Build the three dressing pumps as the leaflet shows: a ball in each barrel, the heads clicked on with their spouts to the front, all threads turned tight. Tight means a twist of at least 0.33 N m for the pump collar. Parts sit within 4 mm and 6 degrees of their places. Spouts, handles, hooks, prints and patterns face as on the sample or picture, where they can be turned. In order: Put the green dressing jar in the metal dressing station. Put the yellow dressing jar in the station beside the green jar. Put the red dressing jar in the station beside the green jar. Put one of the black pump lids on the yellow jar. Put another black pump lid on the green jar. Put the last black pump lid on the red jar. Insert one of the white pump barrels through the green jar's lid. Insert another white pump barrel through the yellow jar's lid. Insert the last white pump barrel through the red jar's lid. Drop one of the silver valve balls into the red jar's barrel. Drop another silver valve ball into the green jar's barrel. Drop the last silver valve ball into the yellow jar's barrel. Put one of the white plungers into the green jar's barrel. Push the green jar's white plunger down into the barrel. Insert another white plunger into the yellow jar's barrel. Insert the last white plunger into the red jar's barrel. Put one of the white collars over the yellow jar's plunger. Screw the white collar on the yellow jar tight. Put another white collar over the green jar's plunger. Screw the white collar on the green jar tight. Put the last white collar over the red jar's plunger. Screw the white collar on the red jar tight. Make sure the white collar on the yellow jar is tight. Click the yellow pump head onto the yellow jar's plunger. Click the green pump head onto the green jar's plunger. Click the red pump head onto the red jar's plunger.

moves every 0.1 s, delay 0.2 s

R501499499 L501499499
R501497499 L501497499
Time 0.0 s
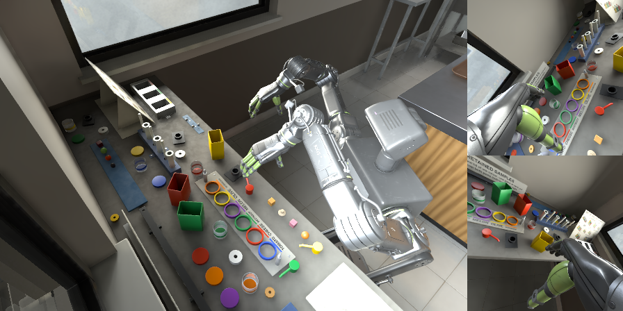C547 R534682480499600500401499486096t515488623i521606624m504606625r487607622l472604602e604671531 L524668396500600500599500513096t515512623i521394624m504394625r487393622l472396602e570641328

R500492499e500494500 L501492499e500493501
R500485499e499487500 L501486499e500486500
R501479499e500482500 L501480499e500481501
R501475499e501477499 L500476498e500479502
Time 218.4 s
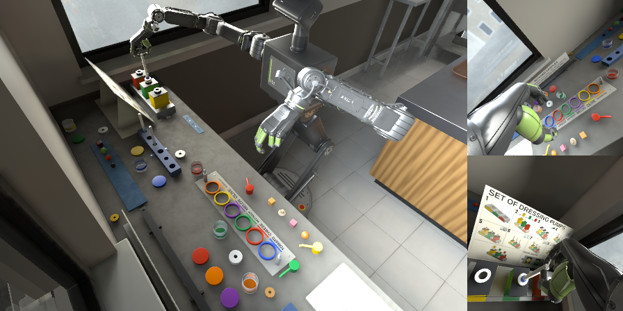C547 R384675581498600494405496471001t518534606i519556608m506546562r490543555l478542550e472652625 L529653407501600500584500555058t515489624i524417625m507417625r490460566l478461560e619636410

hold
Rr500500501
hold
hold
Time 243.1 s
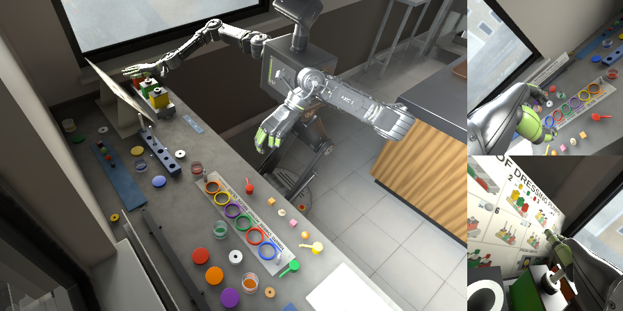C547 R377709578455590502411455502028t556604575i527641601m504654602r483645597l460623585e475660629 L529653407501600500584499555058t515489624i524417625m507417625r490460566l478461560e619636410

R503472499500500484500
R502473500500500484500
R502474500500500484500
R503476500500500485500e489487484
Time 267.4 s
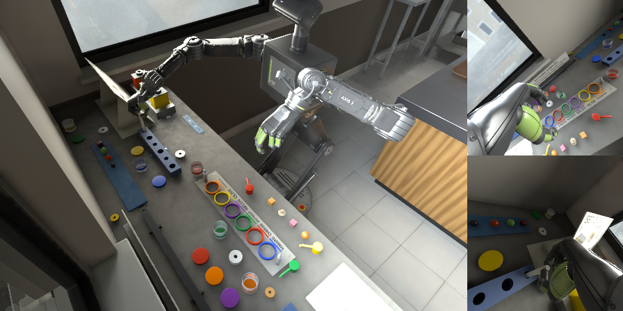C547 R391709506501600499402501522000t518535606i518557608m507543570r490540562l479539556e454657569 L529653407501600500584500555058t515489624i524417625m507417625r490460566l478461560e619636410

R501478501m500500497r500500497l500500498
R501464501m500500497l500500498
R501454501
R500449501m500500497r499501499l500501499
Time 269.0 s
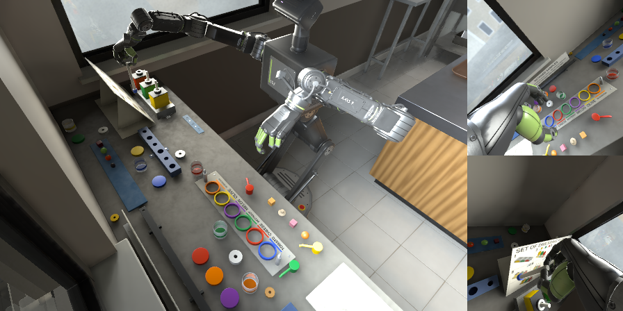C547 R386655527499600499402499522001t518535606i518557609m507545563r490543556l478542551e457634576 L529653407501600500584500555058t515489624i524417625m507417625r490460566l478461560e619636410

R489502550501500501500
R489503550
R489503550
R488502550501501501500e506505523
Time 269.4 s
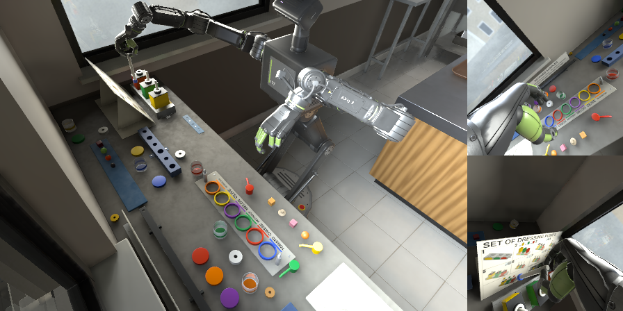C547 R381656549498600500402498522001t518535606i518557609m507545563r490543556l478542551e458636591 L529653407500600500584500555058t515489624i524417625m507417625r490460566l478461560e619636410

R489502550e507502521
R489502549
R489504549500500501500
R489508548t501511495i503487492
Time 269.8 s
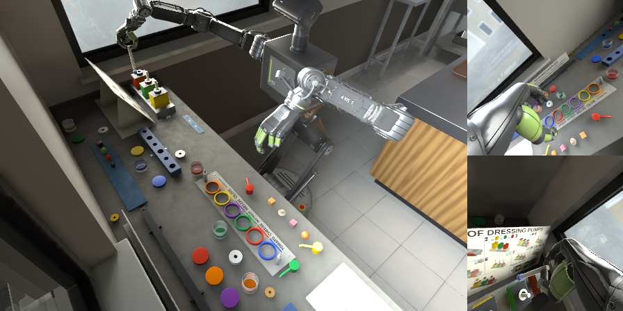C547 R376658572497600501403497523001t518535606i518557609m507545563r490543556l478542551e461638602 L529654407501600500584500555058t515489624i524417625m507417625r490460566l478461560e619636410

R490514547501500501500t501510495i503488492
R491520543t501512494i503486491
R492525538i503487491
R494522528t501510495i503488492
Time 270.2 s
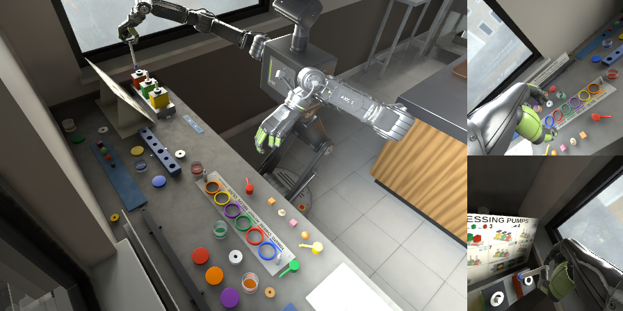C547 R370663592496600502403496523001t518535606i518556609m507545563r490543556l478542551e464642609 L529653407501600500584500555058t515489624i524417625m507417625r490460566l478461560e619636410

R497516518
R500507509
hold
R502498499500500501500
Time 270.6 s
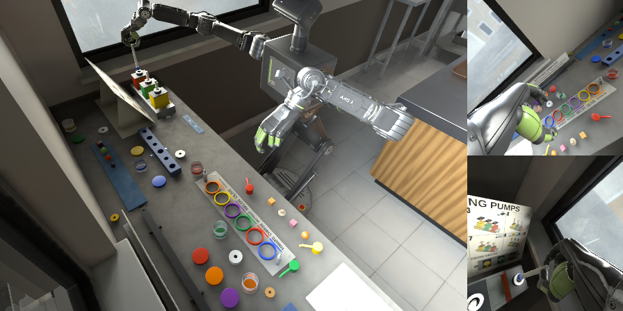C547 R368673604496600502403496523001t518534606i518556609m507545563r490543556l478542551e465647613 L529653407501600500584500555058t515489624i524417625m507417625r490460566l478461560e619636410

hold
hold
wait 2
R502498499
R503498498
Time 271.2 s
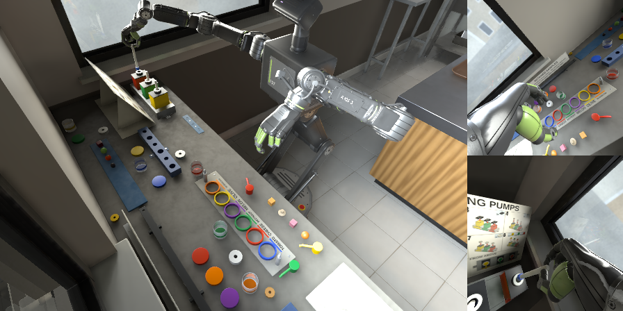C547 R368673604495600502403495523001t518534606i518556609m507545563r490543556l478542551e465647614 L529653407501600500584500555058t515489624i524417625m507417625r490460566l478461560e619636410

hold
hold
R501498500
hold
R501500499502500499500
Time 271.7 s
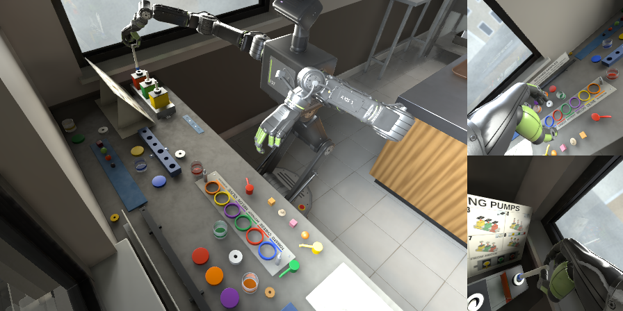C547 R368673603495600502403495523001t518535606i518556609m507545563r490543556l478542551e465647614 L529653407501600500584500555058t515489624i524417625m507417625r490460566l478461560e619636410

R502503498504500499500
R502504498504500499500
hold
R501500500501500500500
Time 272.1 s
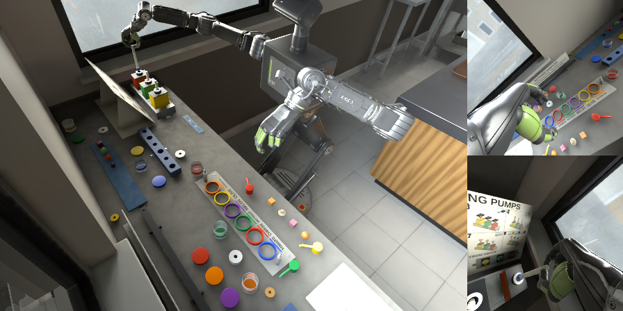C547 R368674603497600505403496523001t518535606i518556609m507545563r490543556l478542551e465647614 L529653407501600500584500555058t515489624i524417625m507417625r490460566l478461560e619636410

hold
hold
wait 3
R502499499
R502500499
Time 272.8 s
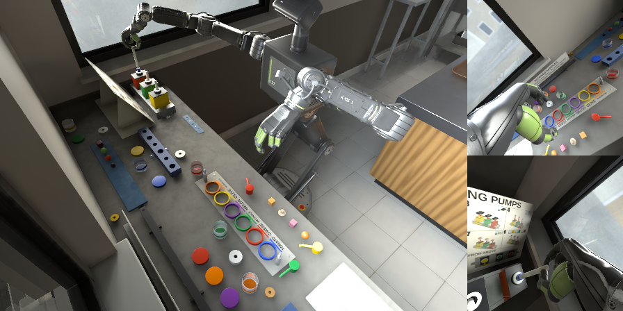C547 R368675603497600507403496523001t518535606i518556609m507545563r490543556l478542551e465647613 L529653407501600500584500555058t515489624i524417625m507417625r490460566l478461560e619636410

R502501500
hold
R501501500
R501502500
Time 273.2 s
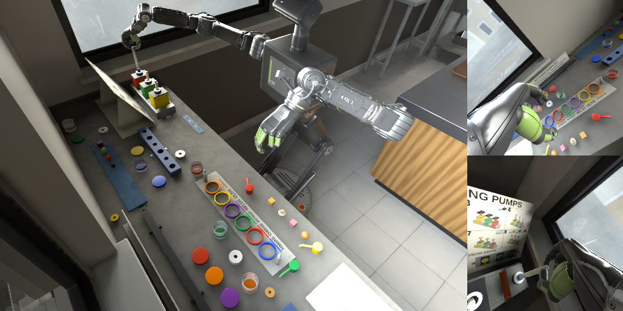C547 R368675603497600507403496523001t518535606i518556609m507545563r490543556l478542551e465648613 L529653407501600500584500555058t515489624i524417625m507417625r490460566l478461560e619636410

R502503500
R502504500
Ri503487492
Rt501513494i503485491
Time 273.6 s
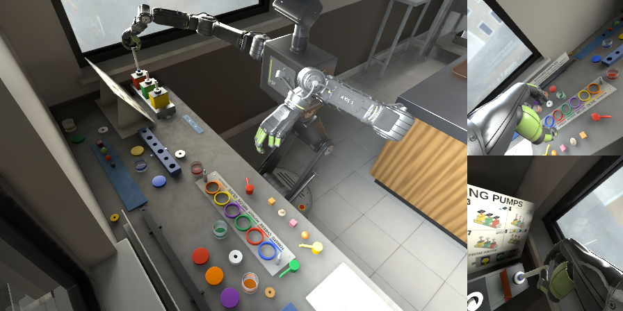C547 R368676603497600507403495523002t518534606i519556608m507545563r490543556l478542551e465648614 L529653407501600500584500555058t515489624i524417625m507417625r490460566l478461560e619636410

Rt501516492i504484489
Rt501518490i504482487
Rt502520489i505480486
Rt502522487i505478484
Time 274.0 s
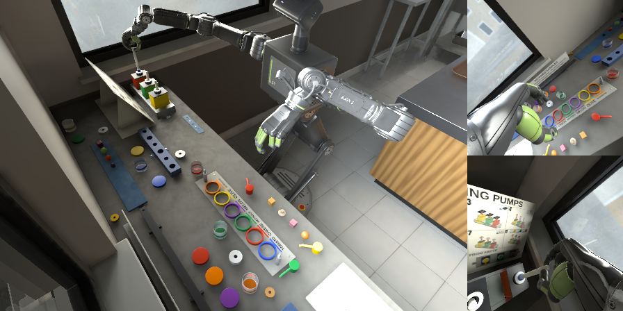C547 R368676603497600507403495523002t518534606i519556608m507545563r490543556l478542551e465648614 L529653407501600500584500555058t515489624i524417625m507417625r490460566l478461560e619636410

hold
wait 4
R501506501t503523486i505478482
R501508501
R501510502t503523485
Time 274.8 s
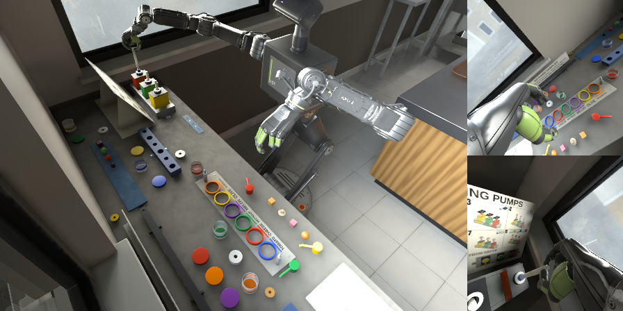C547 R368677603497600507403495523001t518534606i519556608m507545563r490543556l478542551e465648614 L529653407501600500584500555058t515489624i524417625m507417625r490460566l478461560e619636410

R501510502e500499502
R502510502500500499500
R502509502
hold
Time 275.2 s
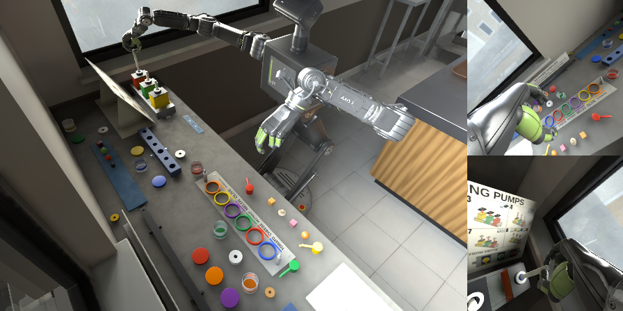C547 R368679603497600507403495523001t518534606i519556608m507545563r490543556l478542551e465649614 L529653407501600500584500555058t515489624i524417625m507417625r490460566l478461560e619636410

hold
hold
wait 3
R501509501
R501515501
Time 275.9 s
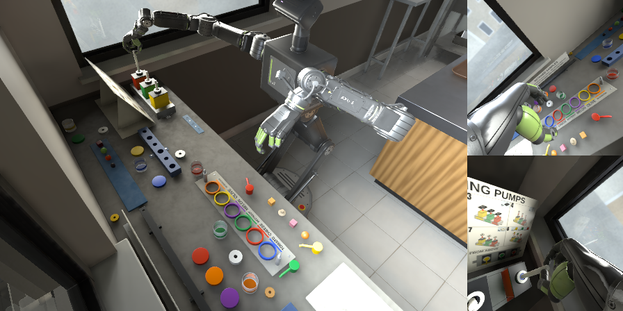C547 R368681603497600507403496523001t518534606i519556608m507545563r490543556l478542551e465649615 L529653407501600500584500555058t515489624i524417625m507417625r490460566l478461560e619636410

R501518502
R501518502
R502518502
R502518502
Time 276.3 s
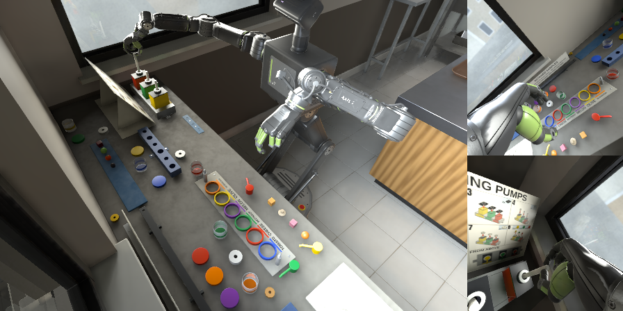C547 R368684603497600507403495523001t518534606i519556608m507545563r490543556l478542551e466650615 L529653407500600500584500555058t515489624i524417625m507417625r490460566l478461560e619636410

R501518502
R501518501
R502518501
R502519502
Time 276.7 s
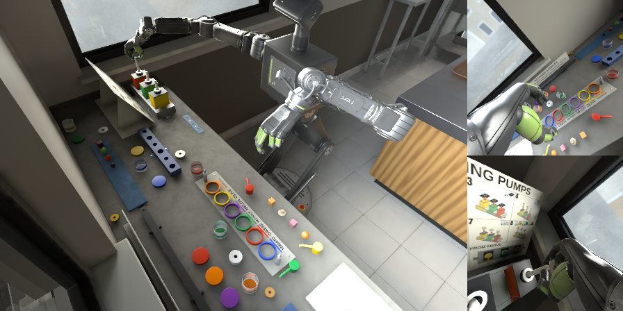C547 R368690603497600507403495523001t518534606i519556608m507545563r490543556l478542551e466652616 L529653407501600500584500555058t515489624i524417625m507417625r490460566l478461560e619636410

R501518502
R501517502
hold
R502507502
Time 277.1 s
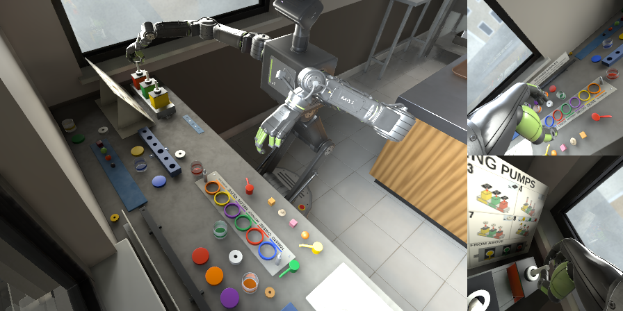C547 R368696603497600507403495523001t518534606i519556608m507545563r490543556l478542551e466654617 L529653407501600500584500555058t515489624i524417625m507417625r490460566l478461560e619636410

hold
hold
R501506502
hold
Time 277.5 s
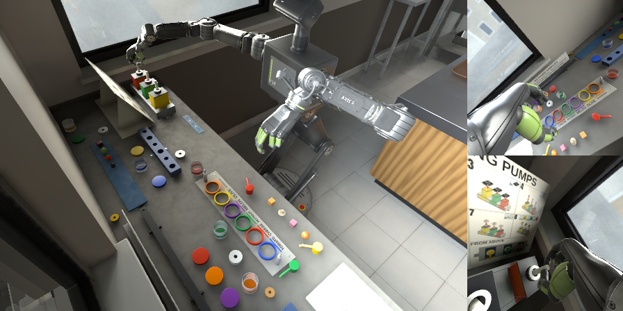C547 R368698602496600506403495523001t518534606i519556608m507545563r490543556l478542551e466655617 L529653407500600500584500555058t515489624i524417625m507417625r490460566l478461560e619636410

hold
hold
hold
hold
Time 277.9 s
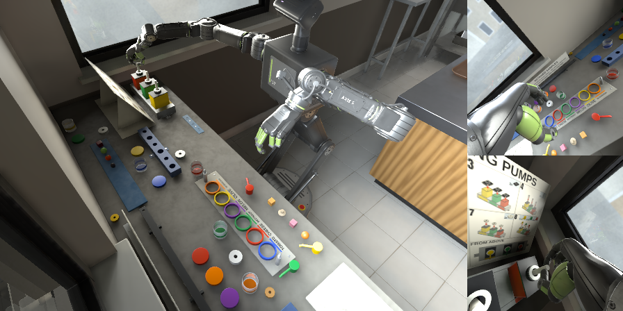C547 R368698602496600506403495523001t518534606i519556608m507545563r490543556l478542551e466655617 L529653407500600500584500555058t515489624i524417625m507417625r490460566l478461560e619636410

hold
hold
hold
hold
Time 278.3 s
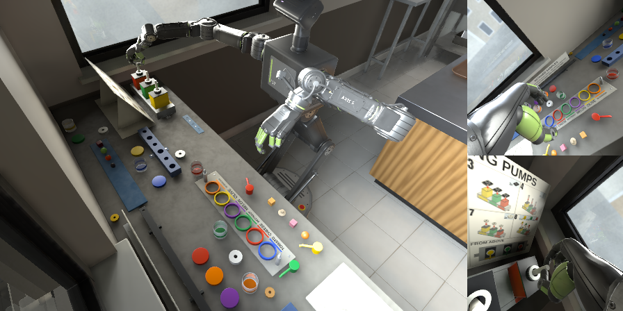C547 R368698602496600506403495523001t518534606i519556608m507545563r490543556l478542551e466655617 L529653407500600500584500555058t515489624i524417625m507417625r490460566l478461560e619636410

hold
hold
R501503502
R501501502t503518490i504482488
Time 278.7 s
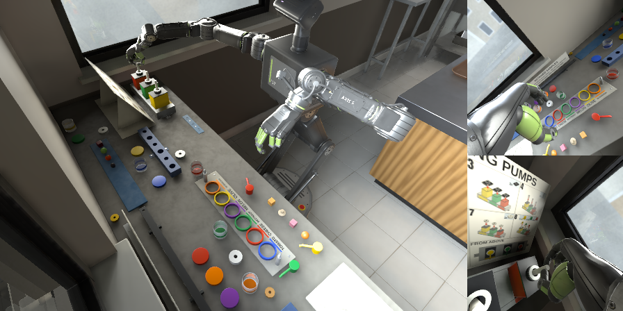C547 R368698602496600506403495523001t518534606i519556608m507545563r490543556l478542551e466655617 L529653407500600500584500555058t515489624i524417625m507417625r490460566l478461560e619636410

R501499501t501506497i501493496
Rt500499500i500501500
R502499501t500497500i500503500
R502497501t500494500i500505500
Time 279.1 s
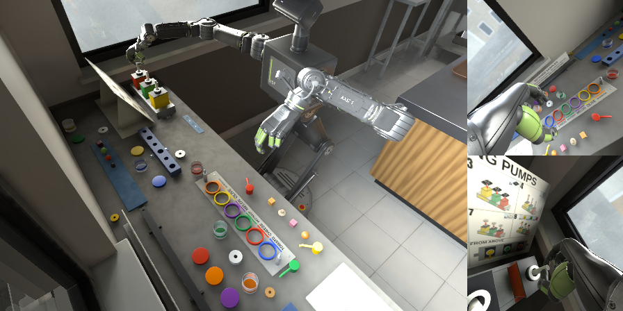C547 R368698603497600507403496523001t518534606i518556608m507545563r490543556l478542551e466655617 L529653407501600500584500555058t515489624i524417625m507417625r490460566l478461560e619636410

R501488501t499490501i499511499m500499505r500498504l500500503
R501479500t500495500m500498507r500499504l500499503
R502474499i499505500m500498507r500498507l501498506
R501475499m500500506l500499503
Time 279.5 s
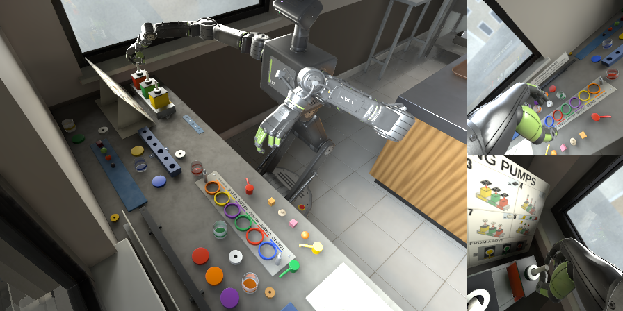C547 R368696603497600507403496523011t518528606i518562608m507545564r490542557l478542552e466654617 L529653407501600500584500555058t515489624i524417625m507417625r490460566l478461560e619636410

R501484500t500501500m500500505r500500503l500500503
Rr500500502l500500502
Rr500500502
hold
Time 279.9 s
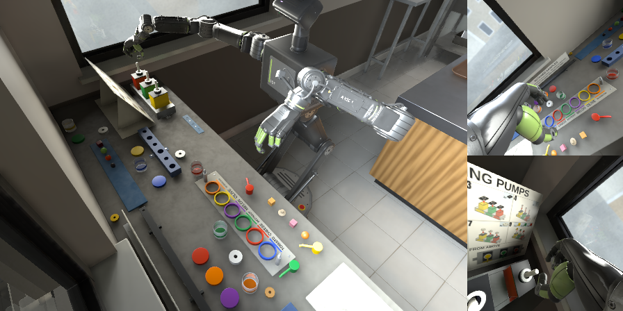C547 R368687603498600507403496523014t518526606i517568608m507543573r490541563l478540557e466652616 L529653407501600500584500555058t515489624i524417625m507417625r490460566l478461560e619636410

Rr500500501l500500501
Rt500498504i500504506m499500504
Rt500488514i500515515m498505523
Rt499474517i501529516m498528544
Rt500469512i504530509m501552544r500500501
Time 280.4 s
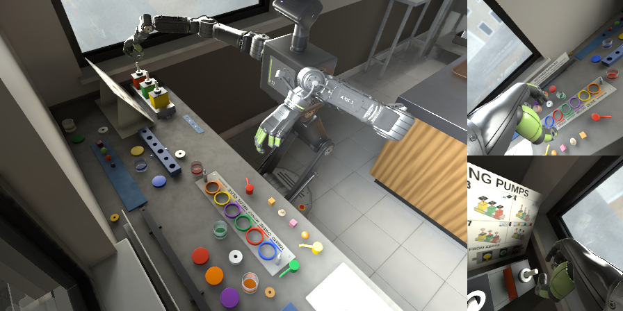C547 R368687603497600507403496523016t518525609i517570612m506543577r490541565l478540559e466652616 L529653407501600500584500555058t515489624i524417625m507417625r490460566l478461560e619636410

Rt500475503i505518501m503552526l501499501
Rt498487499i503507499m501536507
Rt498493499i503503499m500518500
hold
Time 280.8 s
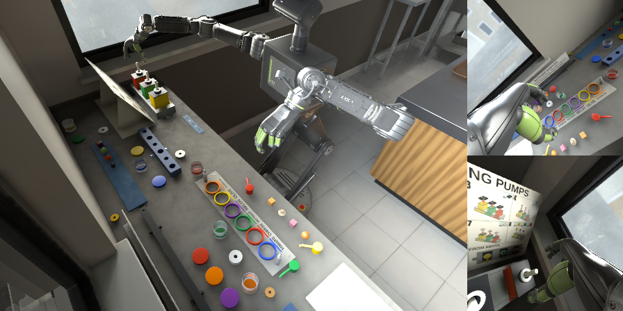C547 R368687603498600507403496523092t517492624i522603625m507594626r490541566l479539560e466652616 L529653407501600500584500555058t515489624i524417625m507417625r490460566l478461560e619636410

hold
hold
hold
R502498498t500503501i500499501m500499500
R505493493500501500500t500505502i500495502m500495500
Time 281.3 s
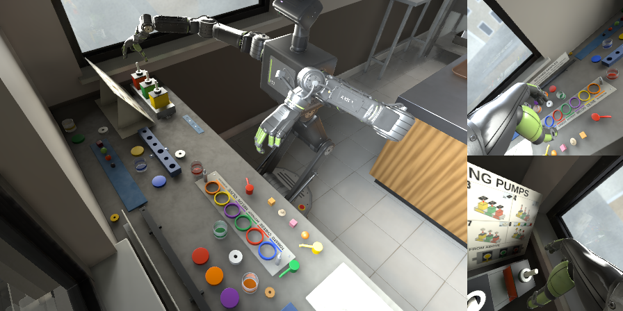C547 R368687603497600507403496523096t515488623i524606624m506607625r490541566l479539560e466652616 L529653407501600500584500555058t515489624i524417625m507417625r490460566l478461560e619636410

R510488485500502500500t500506501i500494501
R518490471500503500500t500504501m500495500e502495502
R524496459500504500500t500506501i499500500m500499500r500500499l500500499e500496500
R527498453499504500500t500519503i500494502m500492501r500500497l500500498e498497497
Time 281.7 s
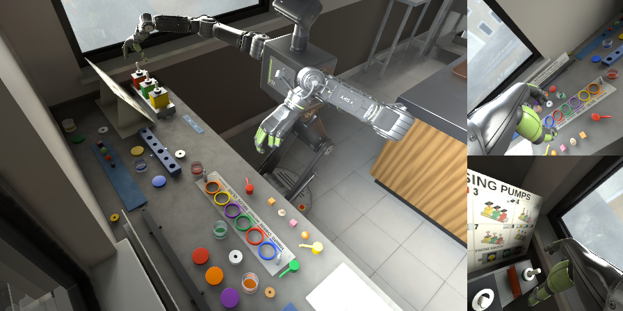C547 R371684598498600507403496525094t515492624i524600626m506602625r490541566l479539560e466651616 L529653407501600500584500555058t515489624i524417625m507417625r490460566l478461560e619636410

R528499452499504500500t500502500i500496500m500496500r500499500l500501500
R528499453499505500500i501498499r500500501l500500501
R527499453499505499500t500493497i500501498m500499499l500500501
R527498453499505499500t500501500i500501500m500497500
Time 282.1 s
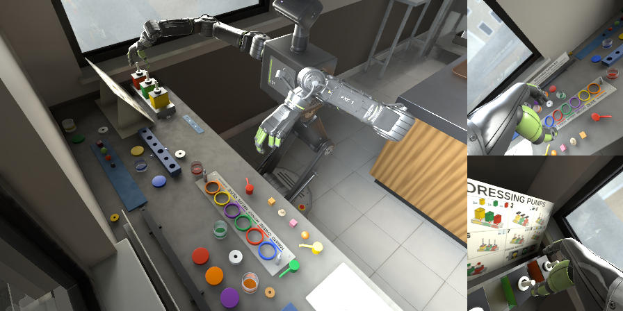C547 R382684578497600506405496531078t515503626i523595627m506596626r490540565l479539559e466650616 L529653407501600500584500555058t515489624i524417625m507417625r490460566l478461560e619636410

R527499453499505499500t500512501i500494501m500492500r500500497l500500498e490495479
R527500453499504500500t500503500i500497500m500498500r499500500l501500500e489492475
R527501453499504500500t500508500i500494500m500497500r500500498l500500498
R527504454499505499500t500497500i500501500m501500500r500500501l500500501
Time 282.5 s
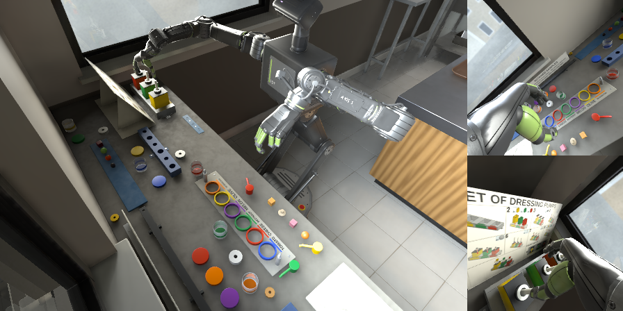C547 R393684557499600504408497538073t515504626i524594626m506591625r490540565l479539559e462649608 L529653407501600500584500555058t515489624i524417625m507417625r490460566l478461560e619636410

R526509454499505499500t500506500i500497500m500495500r500500498l500500499
R526515455499504500500t500496499i500500499m500501500r500500502l500500501
R525518457499504500500t500498499i500498500m500501500e492502465
R524520458499504500500m500501500e493504462
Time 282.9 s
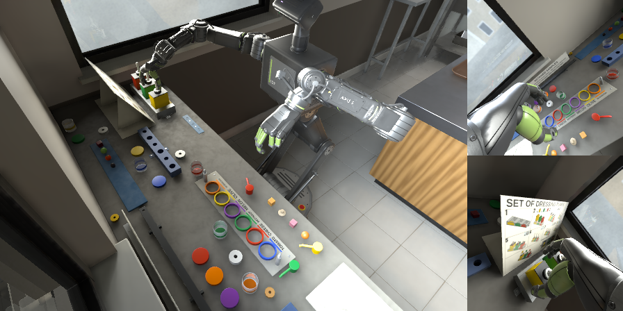C547 R404687536499600503411498545068t515507625i524591626m506589625r490540564l479539558e457647596 L529653407501600500584500555058t515489624i524417625m507417625r490460566l478461560e619636410

R524520458499504500500i500499500e495506462
R525522458499504499500t500505500i500497500m500497500r500500499
R525522458499504499500t500502500r500500499
R524522458499504500500t500508500i500497500m500496500e502504455
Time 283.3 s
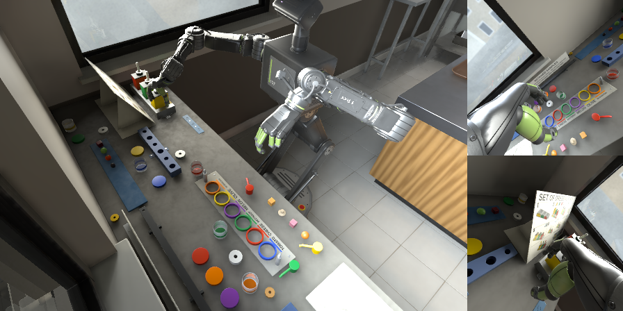C547 R415697516499600502414498550071t515504625i524590626m506590625r490540566l478539559e454649580 L529654407501600500584500555058t515489624i524417625m507417625r490460566l478461560e619636410

R524521459499504500500t500501500m500498500r500500501e505502454
R524520459498504500500t500506500i500498500m500497500r499500500e508501455
R524522459498504500500t500499500i500501500m500499500r500500501e511504453
R523520459499504500500t500504500i500498500m500497500r500500499e515507451
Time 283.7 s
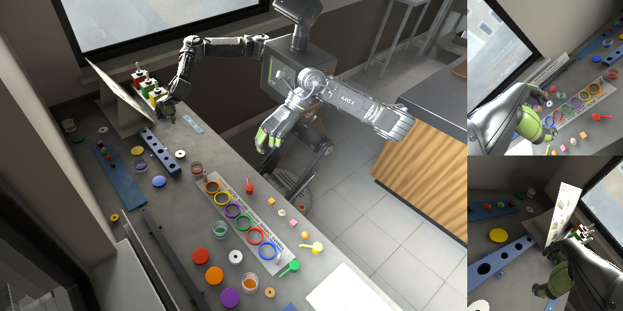C547 R425707497500600501417500556062t515509625i524586626m506586625r490540566l478539559e455652561 L529654407501600500584500555058t515489624i524417625m507417625r490460566l478461560e619636410

R523522460499504500500t500499500i500501500m500499500r501500500
R520527466499504500500i500498500
R515528474499503500500
R509528487r499500500
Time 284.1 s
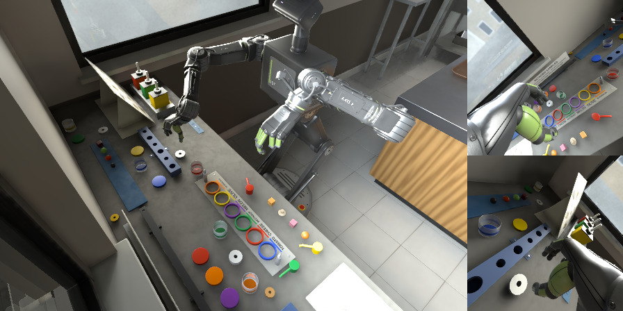C547 R436717478501600500421500561059t515511625i524586626m506584625r490540566l478539559e461656540 L529654407501600500584500555058t515489624i524417625m507417625r490460566l478461560e619636410

R503523497499500500500t500499500
R500513501
hold
hold
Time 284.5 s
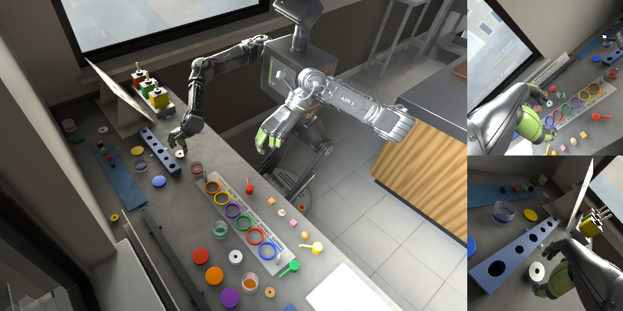C547 R439729473501600500422501563059t515510625i523584626m506584625r490540566l478539559e466664532 L529654407501600500584500555058t515489624i524417625m507417625r490460566l478461560e619636410

R501498501
hold
hold
R499499502
